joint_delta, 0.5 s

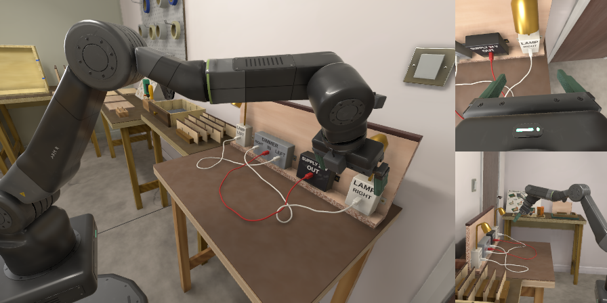R joints 30 49 36 22 67 -41, 726 -371 177, 57 7 -82, 12 -99 0, 110. Torso joints 306. Base. Camera 296 -590 425, 44 78 -44, 88 -48 3

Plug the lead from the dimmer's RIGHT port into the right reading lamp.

done
